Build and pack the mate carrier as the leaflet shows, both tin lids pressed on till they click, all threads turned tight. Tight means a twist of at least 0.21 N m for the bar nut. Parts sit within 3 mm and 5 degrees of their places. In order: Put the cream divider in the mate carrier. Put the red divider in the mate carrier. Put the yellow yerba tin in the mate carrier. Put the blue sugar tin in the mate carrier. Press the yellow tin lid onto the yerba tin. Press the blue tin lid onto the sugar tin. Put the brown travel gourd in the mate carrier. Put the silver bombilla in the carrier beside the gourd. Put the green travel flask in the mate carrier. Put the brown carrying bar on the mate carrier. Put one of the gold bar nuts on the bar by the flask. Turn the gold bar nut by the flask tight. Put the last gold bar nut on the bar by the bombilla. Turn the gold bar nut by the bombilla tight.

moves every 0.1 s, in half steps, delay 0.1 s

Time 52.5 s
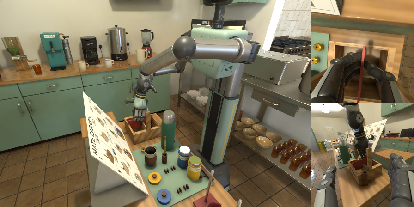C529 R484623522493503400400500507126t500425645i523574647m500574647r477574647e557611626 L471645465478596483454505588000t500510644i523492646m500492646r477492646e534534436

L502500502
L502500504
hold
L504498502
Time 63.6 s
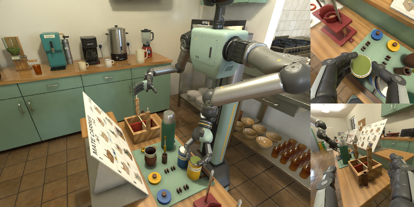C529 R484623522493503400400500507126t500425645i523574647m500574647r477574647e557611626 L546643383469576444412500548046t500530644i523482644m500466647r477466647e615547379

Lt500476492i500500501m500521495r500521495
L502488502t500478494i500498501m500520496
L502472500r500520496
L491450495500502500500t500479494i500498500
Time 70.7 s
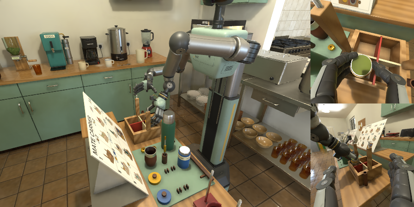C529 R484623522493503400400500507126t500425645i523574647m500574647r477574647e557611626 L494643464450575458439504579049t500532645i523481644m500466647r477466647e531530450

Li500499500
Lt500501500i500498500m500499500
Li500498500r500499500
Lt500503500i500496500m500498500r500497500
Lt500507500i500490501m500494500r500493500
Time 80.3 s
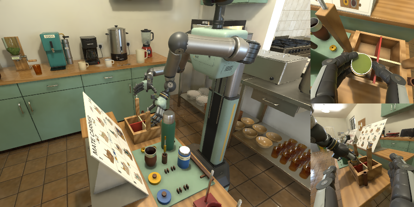C529 R484623522493503400400500507126t500425645i523574647m500574647r477574647e557611626 L495642465448572454439507579047t500531645i523481644m500467647r477469647e530532457

L504498502494500503500
L504498500496500500500
L504500500
L504502500
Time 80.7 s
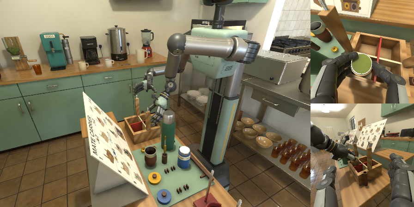C529 R484623522493503400400500507126t500425645i523574647m500574647r477574647e557611626 L495642465447569451439510579047t500531645i523481644m500467647r477469647e529533459

L502502500
L502502500
hold
hold
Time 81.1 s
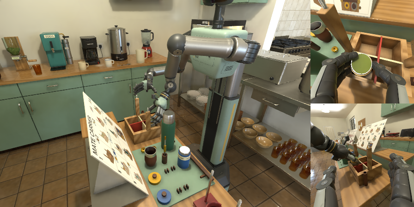C529 R484623522493503400400500507126t500425645i523574647m500574647r477574647e557611626 L495643465447569450439510579047t500531645i523481644m500467647r477469647e529534459

L502498500
hold
hold
hold
Lt500481494r500513497
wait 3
Lt500487497m500512498r500509498
Lt500496499m500503499r500503499
Lt500501500m500499500r500499500
Li500499500
Lt500501500i500498500
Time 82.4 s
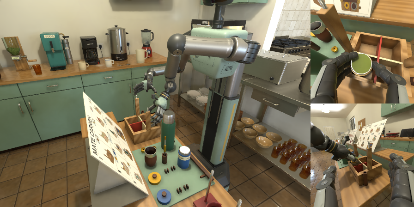C529 R484623522493503400400500507126t500425645i523574647m500574647r477574647e557611626 L495643465447569451439510579050t500532645i523481644m500465647r477467647e529533459

Lt500501500m500499500r500499500
Lt500503500i500496500m500497500r500497500
Lt500507500i500489502m500493500r500493500
Lt500507500i500484502m500493499
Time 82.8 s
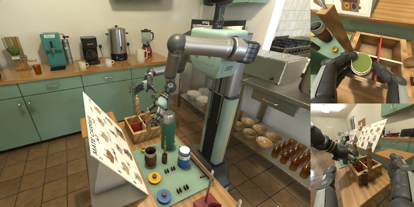C529 R484623522493503400400500507126t500425645i523574647m500574647r477574647e557611626 L495643465447569450439510579053t500534645i523479644m500463647r477466647e529533459

Li500486502r500497500
Lm500499500
Lm500502500
Li500498500m500503500
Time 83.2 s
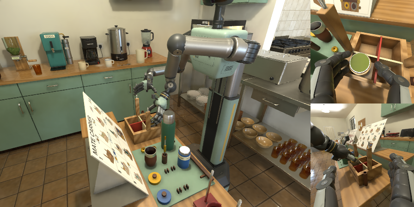C529 R484623522493503400400500507126t500425645i523574647m500574647r477574647e557611626 L495643465447569450439510579064t500540645i523462646m500458646r477461647e529534459

Lm500503500
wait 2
L504484500t500502500i500497500m500499500r500498500
L504464500t500503500m500498500r500497500
L502436498i500497500
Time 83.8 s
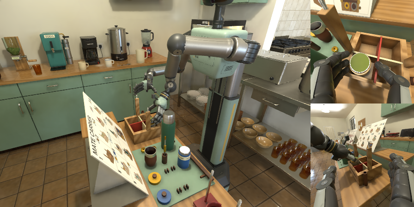C529 R484623522493503400400500507126t500425645i523574647m500574647r477574647e557611626 L495641465447569451439510579063t500541645i523460646m500460646r477460647e530531459

L502412498e518412502
L504400500e527394509
L504394500e538388512
L504394496e546394499
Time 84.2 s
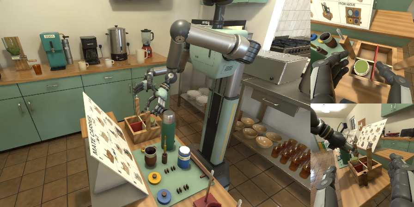C529 R484623522493503400400500507126t500425645i523574647m500574647r477574647e557611626 L495622465447569451439510579067t500543645i523458646m500458646r477458647e535510459

L500394486e556394496
L496404468502496500500e558410475
L492414447504490502500e555432450
L491444422504486500500
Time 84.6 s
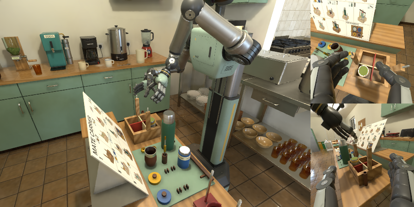C529 R484623522493503400400500507126t500425645i523574647m500574647r477574647e557611626 L495600460448569450437509578067t500543645i523458646m500458646r477458647e547490454

L497472404504484500500
L511496398504482500500
L529510400504482502500
L544520407504482502500
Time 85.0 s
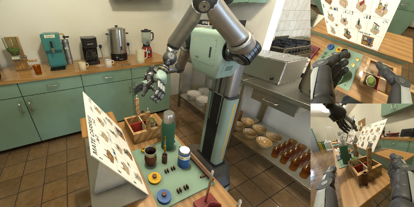C529 R484623522493503400400500507126t500425645i523574647m500574647r477574647e557611626 L495596440455571446428507569067t500543645i523458646m500458646r477458647e554489437

L552526412504482502500
L557530415504484500500
L557532417504484500500
L562536421504482502500
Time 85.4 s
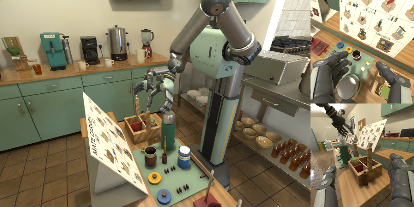C529 R484623522493503400400500507126t500425645i523574647m500574647r477574647e557611626 L506602421462573443420505560067t500543645i523458646m500458646r477458647e560492422

L567540430504482502500
L576546439504482502500
L579550449504482502500e523544439
L580556459504482502500e521560433
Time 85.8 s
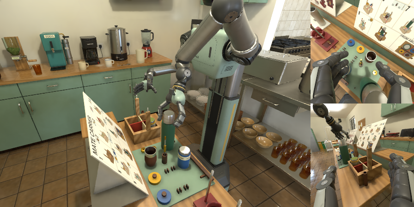C529 R484623522493503400400500507126t500425645i523574647m500574647r477574647e557611626 L521611406468574441413502549067t500543645i523458646m500458646r477458647e565500409

L575560467504484502500
L562570477502488500500e496568462
L543574487502492500500e489576471
L523562493e488564481
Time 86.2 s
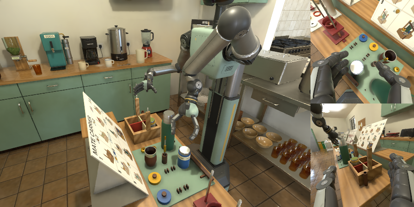C529 R484623522493503400400500507126t500425645i523574647m500574647r477574647e557611626 L534624400474576441409500541067t500543645i523458646m500458646r477458647e567510402

L512542497e491544491
L504520500e494524497
hold
hold
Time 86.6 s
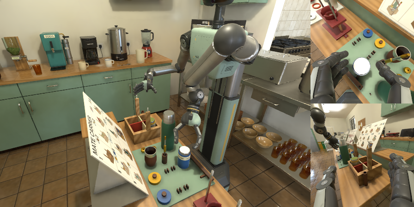C529 R484623522493503400400500507126t500425645i523574647m500574647r477574647e557611626 L537634399475576441408500539067t500543645i523458646m500458646r477458647e564520399

hold
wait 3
L500498502
hold
hold
